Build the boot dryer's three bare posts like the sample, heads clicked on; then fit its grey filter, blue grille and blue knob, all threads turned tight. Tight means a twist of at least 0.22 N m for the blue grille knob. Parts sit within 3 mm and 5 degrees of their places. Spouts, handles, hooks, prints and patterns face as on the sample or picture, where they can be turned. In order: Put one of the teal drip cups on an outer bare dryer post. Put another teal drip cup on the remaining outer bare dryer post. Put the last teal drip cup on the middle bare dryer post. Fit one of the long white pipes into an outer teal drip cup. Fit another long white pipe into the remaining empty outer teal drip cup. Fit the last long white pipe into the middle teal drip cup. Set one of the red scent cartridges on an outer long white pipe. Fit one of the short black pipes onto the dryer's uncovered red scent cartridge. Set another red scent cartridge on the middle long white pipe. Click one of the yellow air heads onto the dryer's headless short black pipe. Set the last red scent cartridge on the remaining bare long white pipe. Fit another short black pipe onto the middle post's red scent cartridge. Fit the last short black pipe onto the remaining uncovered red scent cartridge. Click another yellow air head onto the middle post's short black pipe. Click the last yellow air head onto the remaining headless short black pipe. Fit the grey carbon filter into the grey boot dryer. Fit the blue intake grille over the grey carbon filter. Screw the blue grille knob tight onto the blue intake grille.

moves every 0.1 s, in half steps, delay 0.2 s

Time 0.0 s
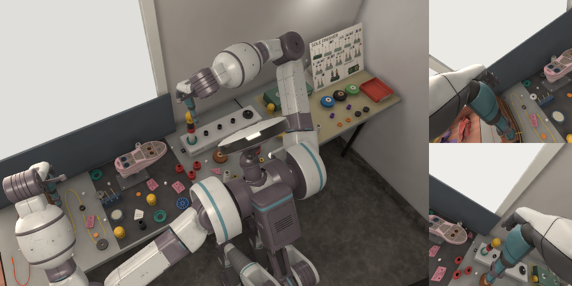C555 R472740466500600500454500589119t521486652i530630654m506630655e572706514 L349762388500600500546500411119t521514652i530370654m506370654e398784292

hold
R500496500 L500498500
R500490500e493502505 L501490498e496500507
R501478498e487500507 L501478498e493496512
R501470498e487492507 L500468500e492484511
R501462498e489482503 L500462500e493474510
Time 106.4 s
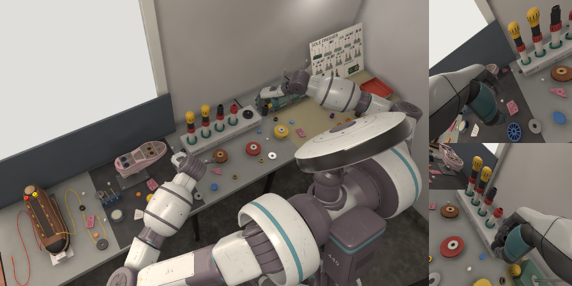C555 R563799516500600500414500552023t522538653i534581654m508580654e691750459 L463806426500600500558500418053t521479653i534405655m509405654e430768299

R415478523501540498500 L401542468
R414476524501538498500 L401542471
R414482522501536498500 L408552472500498500500
R416486521503532499500 L417558475500496500500
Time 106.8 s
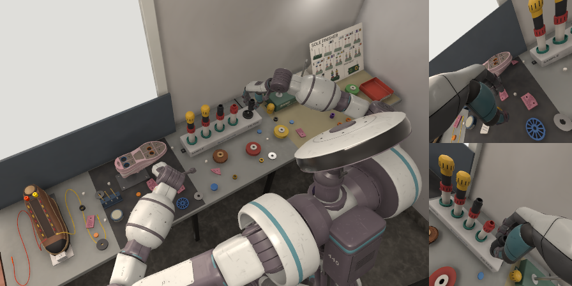C555 R546793521500600500432500574023t522538653i534581654m508581654e672758467 L442814418500600500559500419053t521479653i534405655m509405654e427756285

R433500517503520499500 L443554483
R454512512501508498500 L470544492
R480514507 L490524497502500501500
L498506499
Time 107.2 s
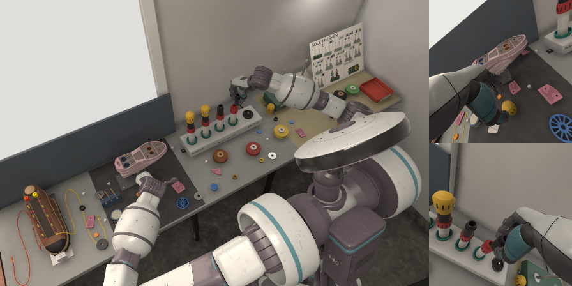C555 R529790525500600500450500587023t522538653i534581654m508581654e651763472 L425825413500600499560499420053t521479653i534405655m509405654e427751279

hold
R501502498 L503500499
hold
hold
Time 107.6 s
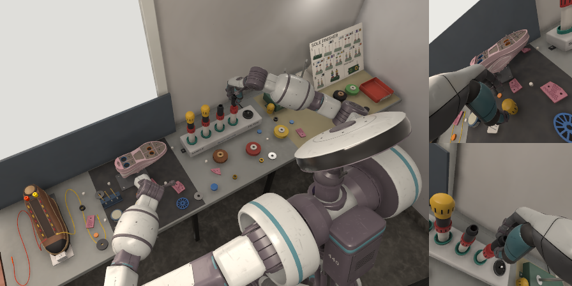C555 R526792526500600500451500587023t522538653i534581654m508581654e648764473 L424828413500600500560500420053t521479653i534405655m509405654e427752278

hold
hold
R500500500
hold
hold
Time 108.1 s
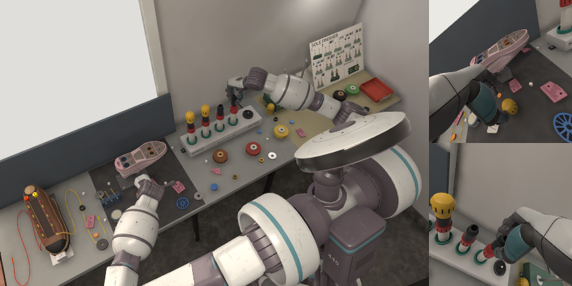C555 R526792526500600500450500587023t522538653i534581654m508580654e648764473 L424828413500600500560500420053t521479653i534405655m509405654e427752278

R502508497 L500514500
R503514495502500501500 L502528501
R503522495 L503546499
R501524498 L502552501
R500526500 L500548500e506520506
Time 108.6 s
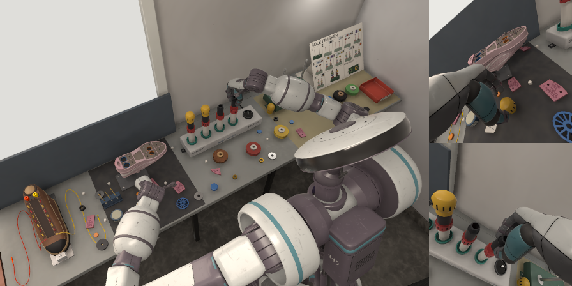C555 R527794526500600501450499587023t522538653i534581654m508580654e648765472 L424832413500600500560500420053t521479653i534405655m509405654e428754278

R498524499 L500534500
R500514500 L500516500
hold
L500500500
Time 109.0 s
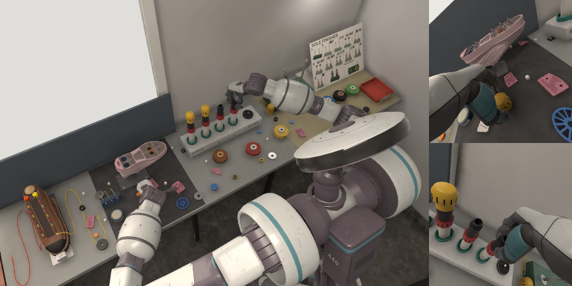C555 R526799526500600501450499587022t522538653i534581654m508580654e649767471 L424841413500600500560500420053t521479653i534405655m509405654e429758279

hold
Rt501516496i499491498m500493498 Lt500498500i500502500m500502500
Rt500505498i500497499m500497499 Lt500495500i500505500m500505500
R500502500t500499500i500501500m500501500 L499502502t500495500i500505500
Lt500496500i500505500m500505500
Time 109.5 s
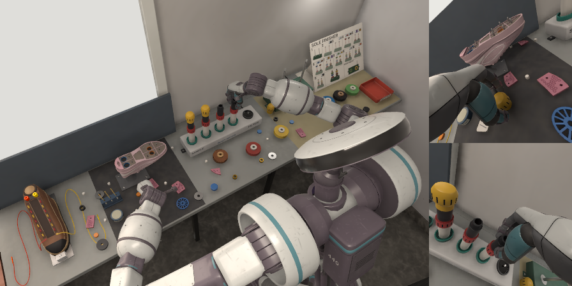C555 R527799526500600501450499587023t521538653i534581654m508581654e649767471 L424841413500600500560500420051t521478653i534406655m509406654e429758279

Ri500501500m500501500 Lt500496500i500505500m500505500
R500500500t500499500i500501500m500501500 Li500505500m500505500
R500496500t500498500i500503500m500503500 Lt500496500i500505500m500505500
R500482500t500491500i500508500m500508500 Lt500501500i500500499m500505500
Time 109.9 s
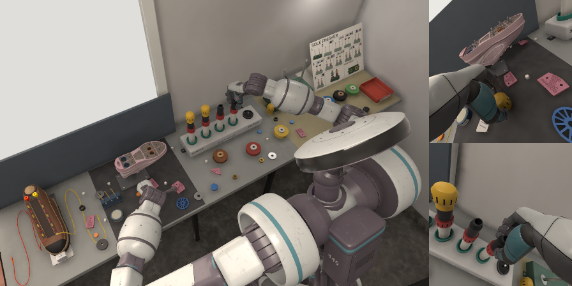C555 R527799526500600501450499587027t521536653i534583654m508582654e649767471 L424841413500600500560500420040t522473653i534413655m509413654e429759280

R500466500t500488500i500511500m500511500e499482509 Lt500492499i500504499m500503499
R500442500t500488500i500510500m501510500e499472513 Lt501483496i499508498m500506497
R503428502t500493500i500505500m501505500e498470515 Lt502478495i499510498m500507497
R521442512499498502500e515474511 Lt501484497i499508499m500506498
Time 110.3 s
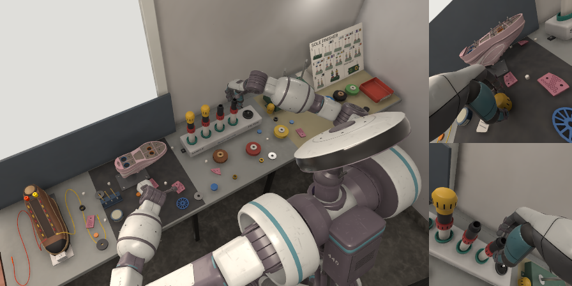C555 R527794525500600501451499587045t521526653i534592654m508592654e649766472 L424841413500600500560500420037t521473653i534415654m509416655e429759280

R542472524499494502500 Lt502484497i499509498m500508498
R566508538500490500500 Lt502483497i499510498
R582530545500488500500 L502496501t502481496i498511498m499509497
R589550549498486499500 L502484501t502480496
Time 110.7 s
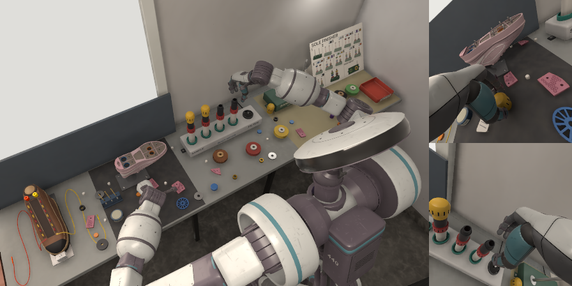C555 R532784529499600501448498585053t521521653i534595654m509595654e652760473 L424841413500600500560500420035t521471653i534415655m509415654e429759280

R588554548500486500500 L502464501t502480495i498511497
R584560546500486500500e568488474 L506436501t502479495m500509497
R585560545499486502500 L514414504500502500500
R584560546499486502500 L535404511500504500500t503477494i499512497m500510496
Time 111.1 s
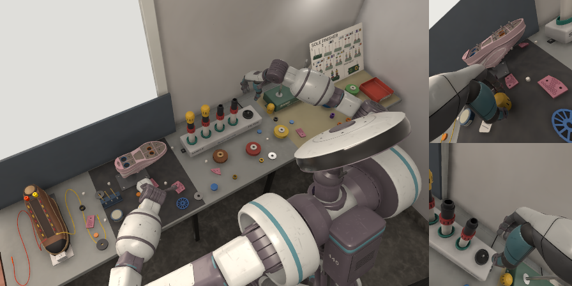C555 R550794538500600501440499580053t521521653i534595654m509595654e667759469 L425836413500600500560500420035t521471653i534415655m508416654e429757279

R583568544500486500500 L559412518498506499500
R581568544500486500500 L577422526498506499500
R576570544500486500500 L589434530500506500500
R570574538500488500500 L598448534500506500500e502542552
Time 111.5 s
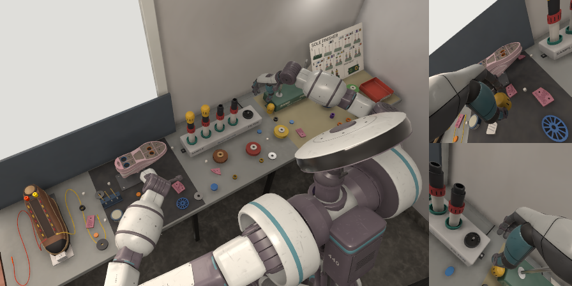C555 R567807548500600500432499573053t521521653i534595654m509595654e678757464 L433817416500600500558500418035t521471653i534415655m509416654e426752280

R562576533500490500500 L600456535498506499500e504550565
R544564523500494500500 L601460537498506499500e510558575
R524550514 L602464540498506499500e516562585
R509526505 L598464550500506500500e519562599
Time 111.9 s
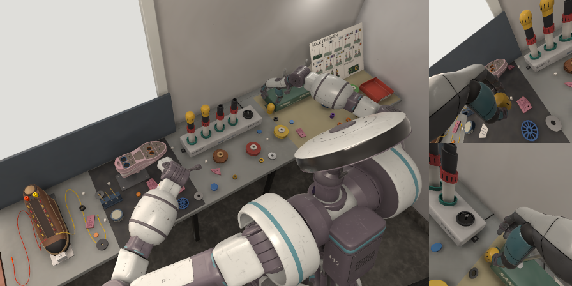C555 R581823555500600500426500567053t521521653i534595654m509595654e683758461 L453807423500600500554500416035t521471653i534415655m509416654e427759290

L595466555500506500500e524560611
L590464564500506500500e527554622
L584464571500506500500e531544626
L580466578498506499500e535536631
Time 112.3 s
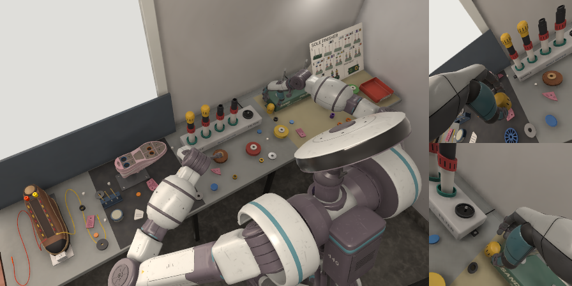C555 R583828556500600500425500567053t521521653i534595654m509595654e683760460 L473799433500600500551500414035t521471653i534415655m509416654e431772309

L574466584498506499500e538526630
L566466589500506500500e540516627
L563468592500506500500e541506621
L556468595500506500500e541498616
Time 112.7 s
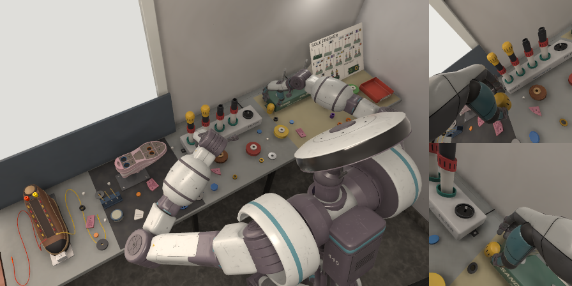C555 R583827556500600500425500567053t521521653i534595654m509595654e683760460 L490792450500600500547500412035t521471653i534415655m509416654e438780336

L552470597503506499500e541492609
L549472600503506499500e542486603
L548470601502506501500
L544468604502506501500
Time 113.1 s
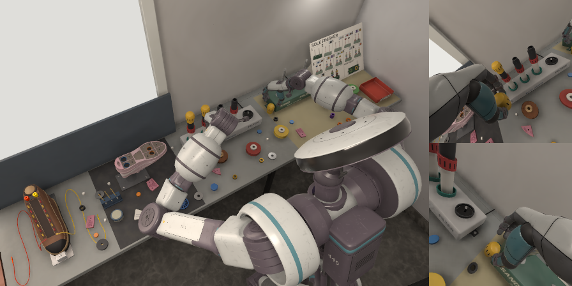C555 R583828556500600500425500567053t521521653i534595654m509595654e683760460 L501786469500600500543499410035t521471653i534415655m509416654e446780361

L539474604501506498500
L530474608503506499500
L520474609503506499500
L497486605503506499500e528462560
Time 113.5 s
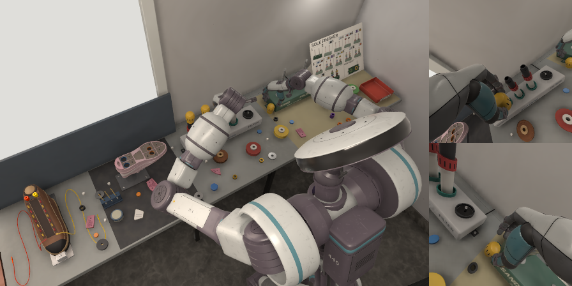C555 R583828556500600500425500567053t521521653i534595654m509595654e683760460 L510779491500600499540499408035t521471653i534415655m509416654e456775382

L477498593503504499500e515466541
L468514567
L475524539
L486522517i498513497m500510497
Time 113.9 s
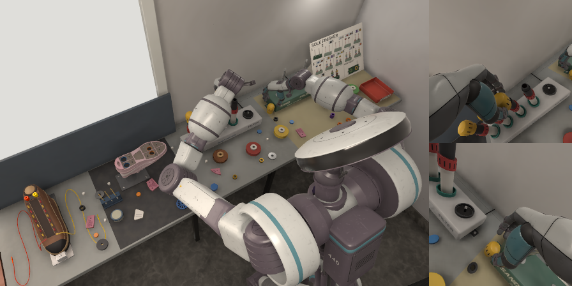C555 R583827556500600500425500567053t521521653i534595654m509595654e683760460 L509777512500600499536499407035t521471653i534415655m509416654e463767395

hold
hold
hold
hold
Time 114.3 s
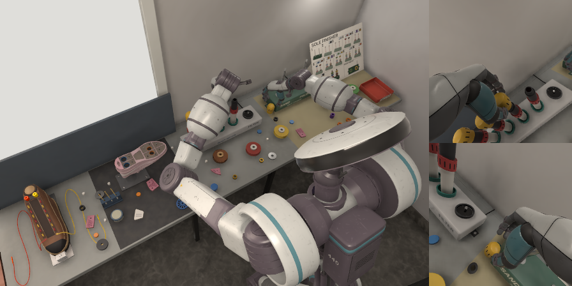C555 R583827556500600500425500567053t521521653i534595654m509595654e683760460 L507780515500600500536500407035t521471653i534415655m509416654e464767396

hold
R499512502 L499508502t505466489i497519494m499516494
R498528503500498500500 L499516502503500499500t506458484i497523492m499520492
R499546502 L499524502t506457484i497524492
R499552502 L500526500504500498500t506456483i497525492m499521492
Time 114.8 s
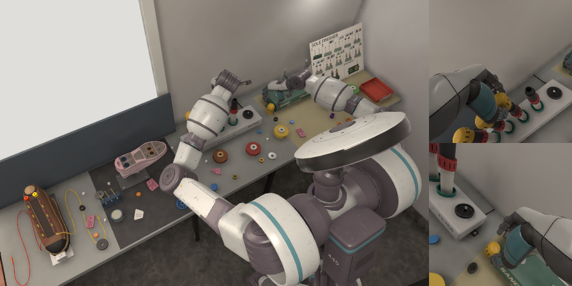C555 R583828556500600500425500567053t521521653i534595654m509595654e682760460 L507781515500600500536500407034t521471653i534415655m509416654e464767396

R500546500501500498500 L500524500
R502534501 L498526499
R500518500 L498530499
L500530500
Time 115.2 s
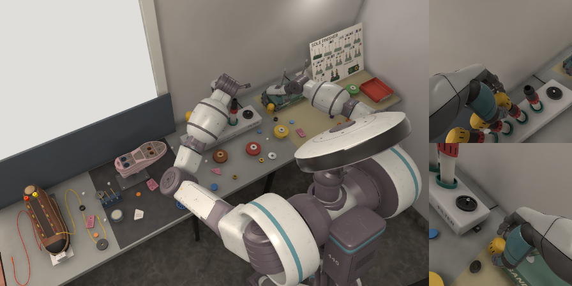C555 R583838557500600500425500566053t521521653i534595654m509595654e679764459 L507785516502600503536502407033t522470653i535416655m509416654e464770394

L499536502
L499540502t505456483i496524492m498522491
hold
hold
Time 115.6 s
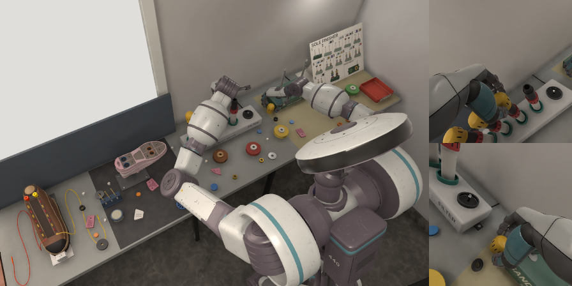C555 R583840556500600500425500566053t521521653i534595654m509595654e679765459 L507787515502600503536503407033t522470653i535416655m509416654e465771393

L497524501
L497516501
L497510501
L497504501
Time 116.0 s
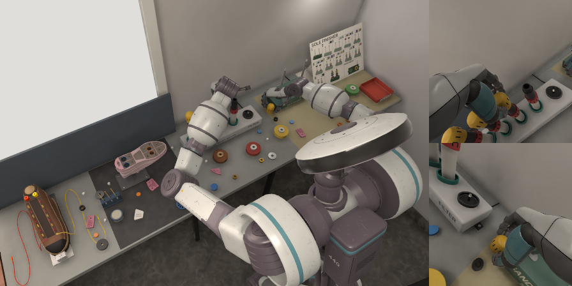C555 R583840556500600500425500566053t521521653i534595654m509595654e679765459 L507787515502600503536502407033t521469653i534415655m508416654e465772393

L497502501
hold
hold
hold
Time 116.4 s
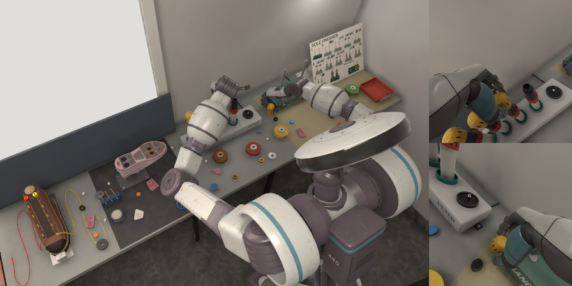C555 R583840557500600500425500566053t521521653i534595654m509595654e679765459 L507787515502600502536501407033t521470653i534415655m508416654e465772393

L500502500t504466489i497518495m500516494
Lt501488498i499506499m500506499
L500500500t500501500i500499500m499500500
Lm500499500
Li500499500
L500498500t500500499m500499500
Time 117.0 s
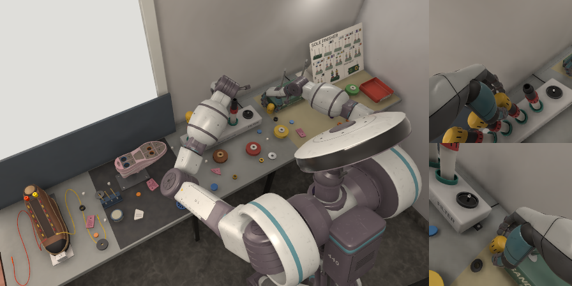C555 R583840557500600500425500566053t521521653i534595654m509595654e679765459 L507787515502600502536502407037t521472653i534414655m507415655e465771393

L500486500t500502500i500497500m500497500
L500472500t500506500i500494500m500493500e493482508
L500454500t501506500i500492499m501492499
L500446500t501503500i499496499m501496499
L500450500i499500500m501499500
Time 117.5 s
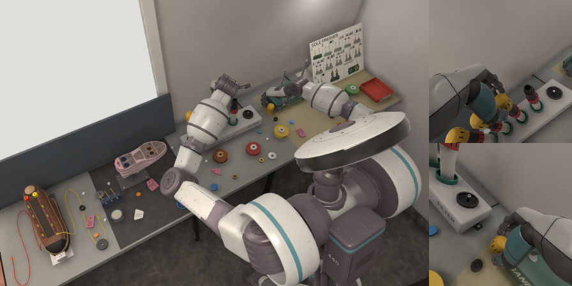C555 R583840557500600500425500566053t521521653i534595654m509595654e679765459 L507784515502600502536502407043t521474653i534410655m507411655e464770394

R500502500 L500462500
L500480500
hold
hold
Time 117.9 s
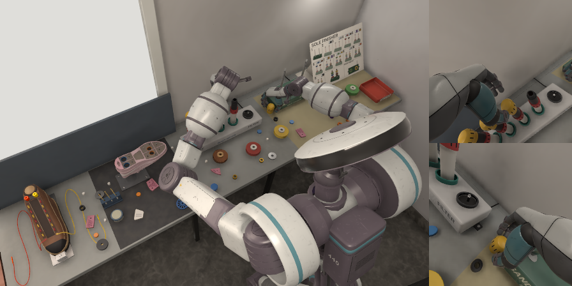C555 R583840557500600500425500566053t521521653i534595654m509595654e679765459 L507774515502600502536502407050t521478653i533407655m509407655e464765397

hold
Lt500500501i500498501m500501499
Lt500508502i498489502m499512494
Lt500521502i495476501m498527476
Lt500529499i494470498m499535453
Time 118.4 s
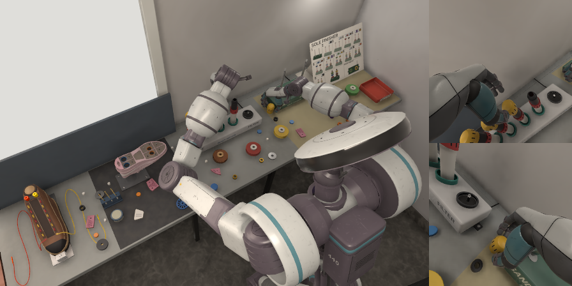C555 R583840557500600500425500566053t521521653i534595654m509595654e679765459 L507773515502600502536502407050t521478653i533406655m509408654e464765397

Lt500528497i493476497m501525448
Li492486497m501509467
Lm501501487
Lm501500495
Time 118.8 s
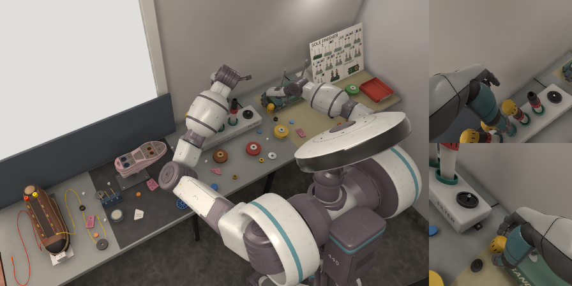C555 R583840557500600500425500566053t521521653i534595654m509595654e679765459 L507773515502600502536502407080t521510653i526373654m508445601e464765397

hold
Rt500504500i500497500m500497500 L496492495500502500500t500497501i500503501
R500502500t500505500i500496500m500496500 L488478484500506500500t500493501i500506501
Rt500505500i500496500m500496500 L470470464500510500500t500490501i500509501
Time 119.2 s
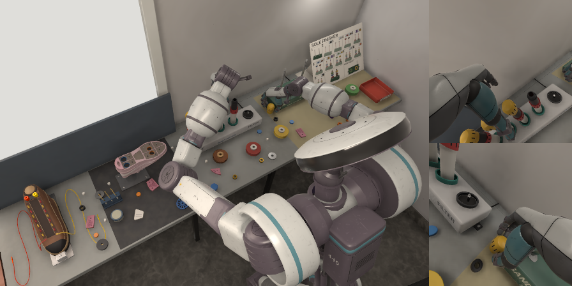C555 R583840557500600500425500566053t521521653i534595654m509595654e679765459 L507773515502600502536502407085t521514652i521372653m509445593e464765397

Rt500504500i500496500m500496500 L445472438500514500500t500489500i500510500e442496448
Rt500503500i500496500m500496500 L426482420500516500500t500490500i500507499e427500426
R498500499t500503500i500496500m500496500 L419490412500518500500t500490500e426504411
Rt500503500i500496500m500496500 L420496410498518499500t500490500i500504499e430506404
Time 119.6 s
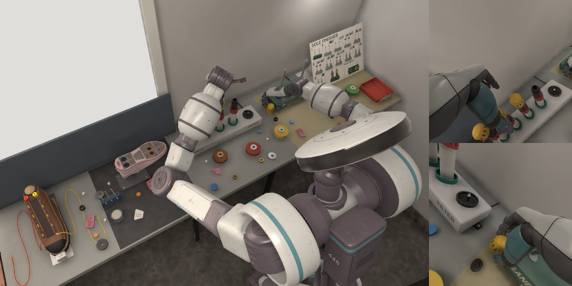C555 R583840557500600500425500566042t521527653i534590654m509589654e679765459 L499767507501600503529502404066t522502653i521386656m509445593e457764392

Rt500499500i500496500m500496500 L421500408497518501500t500490499i500507500
Rt500504499i499499500m500499500 L420500410497518501500t501490494i500510496
Rt501513497i499496499m499496498 L420502410498518499500t502488486i501511490
Rt502523495i499493498m499493497 L419500409498518499500t502491485i501507490
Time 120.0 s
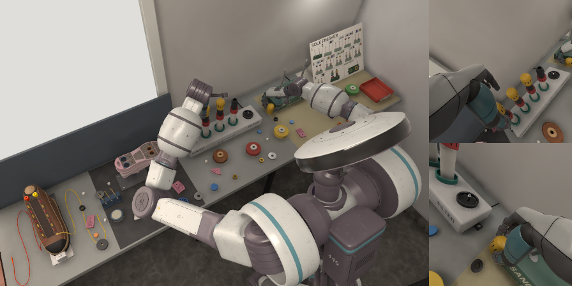C555 R583840557500600500425500566039t521527653i534586654m509586654e679765459 L483766488501600503516503401050t522489653i522393655m509445593e442765372

Rt502523495i499490498m499491497 L419502409498518499500i501503492
Rt502522495i499489498m500490497 L419500409498520499500i501502494
Rm500489497 L420502410497520501500t499500499i501503494
R500492500 L420500410497518501500t500500499
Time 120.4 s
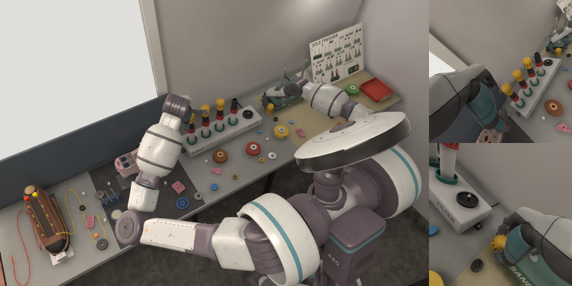C555 R583840557500600500425500566035t522531653i534587654m508586654e679765459 L467766470501600502503502400033t524478637i523403643m509445593e431764350

R500478500i498488497 L420502410498518499500
R500452500500502500500e514476508 L420500410498518499500e472462385
R497424498e518466508 L420500410498518499500
R490404494500506500500e517462510 L420500410498518499500
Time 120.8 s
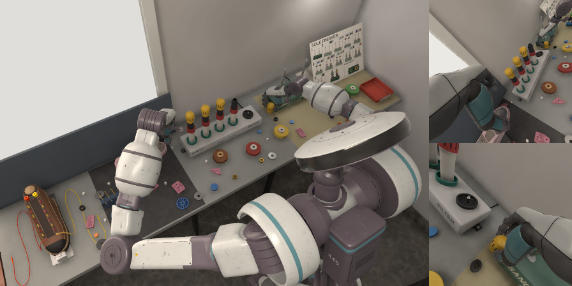C555 R583837557500600500425500566035t522531653i534586655m509586654e679765459 L450767451501600502489502401032t524478636i524406638m509445593e424760326

R478396490499510502500 L420502410498518499500t500500501
R467400481497512501500 L420502410497518501500
R454400476498512499500 L420500410497518501500
R441410470500512500500 L419500412498518499500
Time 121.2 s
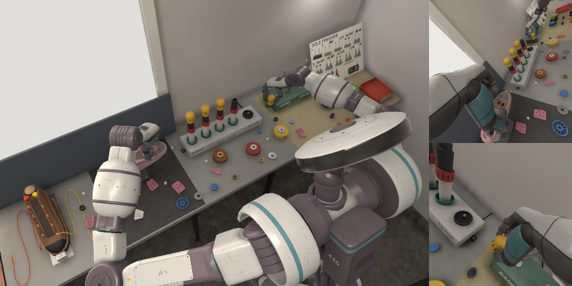C555 R580818555500600500429500570035t522530653i533586654m509586654e683758461 L434767432501600502477502403032t524478636i524406638m509445593e421751303

R430418464500512500500 L419502412498518499500
R425428459498512499500 L421502413500518500500
R418434457498512499500 L422502411499518502500
R413444454500512500500e445502528 L422504411497518501500
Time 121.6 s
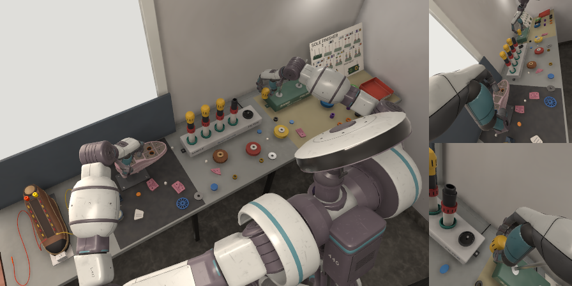C555 R567799548500600500435500576035t522530653i533586654m509586654e680755464 L417766414501600501464502407032t524478637i524406638m509445593e421739284

R411450453500514500500e440504528 L422506411497518501500
R410452452500514500500e431506527 L424514412498518499500
R408452451500512500500e422508527 L423524414498518499500
R411454451501510498500e421504526 L426536416499518502500
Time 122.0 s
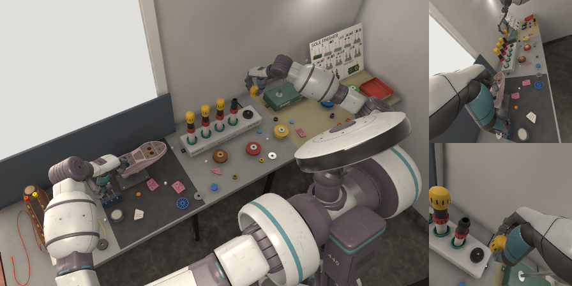C555 R550788539500600500443500582035t522530653i533586654m509586654e669755469 L401767395501600501452501412032t524478637i524406638m509445593e422725271

R412460452499510497500e419504525 L429550420499518502500
R426474460498508499500t501521494e429504519 L435560425499518502500
R447496472 L441578434497518501500
R470506485 L448588442497518501500
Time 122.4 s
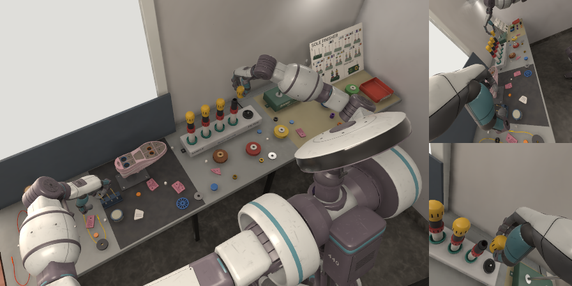C555 R532779529500600500450500586035t522530653i533586654m509586654e653757475 L386775378501600501441501419032t524478637i524406638m509445593e424707265

R487504495 L458600453499518502500e499596513
L468606463499518502500e503596518
L478612474497518501500e505600528
L486616485496518502500e506596534
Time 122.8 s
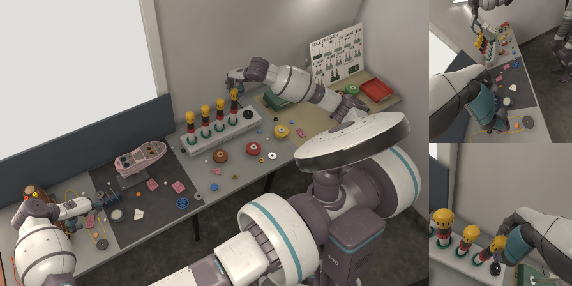C555 R526779526500600500450500587035t521530653i533586654m509586654e646758476 L376794366501600501431501428032t524478637i524406638m509445593e424720266

L492622491498520503500e506588538
L495620497498518503500
L499614502499516502500
L502600504497512501500
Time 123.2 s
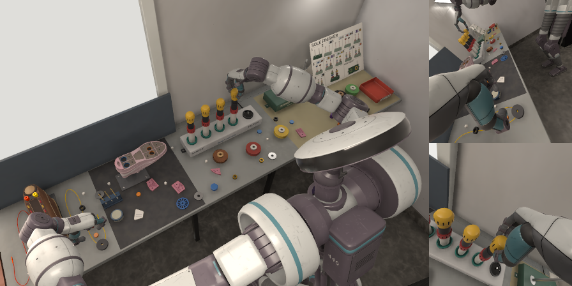C555 R526779526500600500450501587035t521530653i533586654m509586654e646758476 L373818363500600501422501438032t524478637i524406638m509445593e425739272

L502576504499508502500
L501546503
L500520500
L500504500
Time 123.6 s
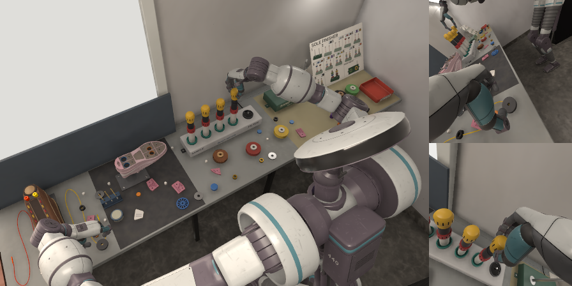C555 R526779526500600500450500587035t521530653i533586654m509586654e646758476 L373837363501600501417501444032t524478637i524406638m509445593e427753280

hold
hold
hold
R501510498502500501500t501526493i499486497m500487496 L503520502500498500500
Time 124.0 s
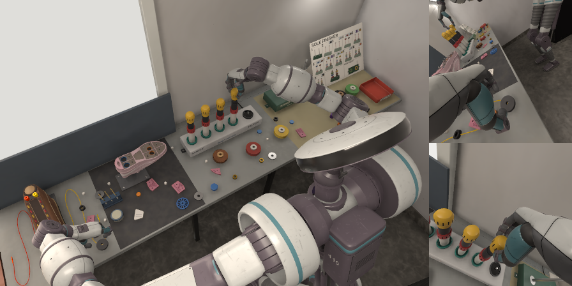C555 R526779526500600500450500587035t521530653i533586654m509586654e646758476 L373839363500600500417500444032t524478637i524406638m509445593e427755281

R502520497503500502500t503540486i498479494m499481493 L505540503
R502528497t504541485m499480492 L508554502
R500524500503500502500t505543484i497478493m499478491 L503550502499498502500
R500524500 L503542502
R501526498 L500528500
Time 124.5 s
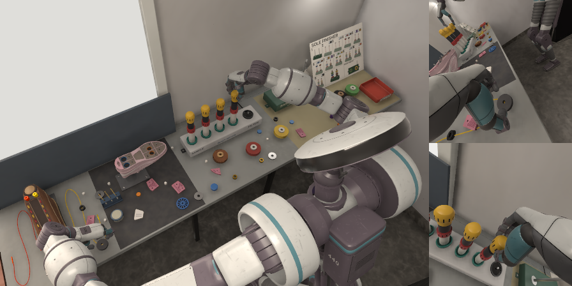C555 R526783526499600501450499587034t519531653i534585654m509586654e648760475 L374845363500600500418500443032t524478637i524406638m509445593e428759283

R500530500 L499514502
R501530503 L499506502
R499536502
R499540502t507543483m499479492
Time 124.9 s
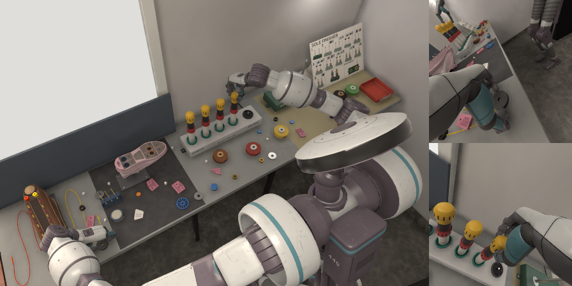C555 R526785526498600503450497587034t519531653i534585654m509586654e648761474 L374851363500600500418500442032t524478637i524406638m509445593e429762285

Li500499501
hold
R499524502
R499516502 Lt500501500
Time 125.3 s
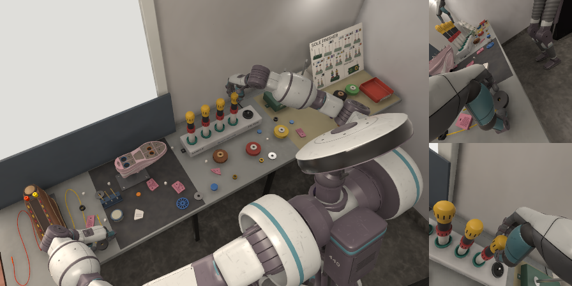C555 R526786526498600503450497587033t519531652i534585654m509586653e649762473 L374851363500600500418500442032t524478637i524406637m509445593e429762285

R499508502 Li500499502
R499502502
R499502502
R499502502
